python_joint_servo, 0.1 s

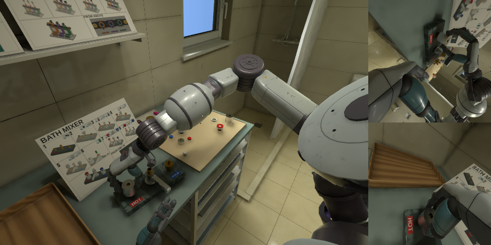R joints 146 17 -111 102 80 -43 46, 719 188 895, 0 0 -100, 67 74 0, 42, tips 22 25 153, 34 87 155, 9 88 154. L joints 26 28 21 137 108 -71 114, 503 178 972, 7 -85 52, -44 44 78, 119, tips 21 14 152, 30 -130 154, 6 -130 154. Torso joints 287. Base. Camera 236 388 1504, 56 -61 -56, -75 -67 -1
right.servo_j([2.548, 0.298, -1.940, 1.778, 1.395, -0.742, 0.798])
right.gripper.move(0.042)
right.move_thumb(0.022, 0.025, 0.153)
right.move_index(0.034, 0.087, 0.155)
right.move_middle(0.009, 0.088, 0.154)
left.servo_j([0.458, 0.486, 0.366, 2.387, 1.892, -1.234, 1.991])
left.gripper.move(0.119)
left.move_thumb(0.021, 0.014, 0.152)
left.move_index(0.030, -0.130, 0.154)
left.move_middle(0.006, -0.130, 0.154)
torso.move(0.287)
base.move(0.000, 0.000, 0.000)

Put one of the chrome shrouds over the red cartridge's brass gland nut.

right.servo_j([2.533, 0.297, -1.945, 1.779, 1.368, -0.735, 0.813])
right.gripper.move(0.027)
right.move_thumb(0.023, 0.040, 0.151)
right.move_index(0.033, 0.080, 0.153)
right.move_middle(0.009, 0.083, 0.153)
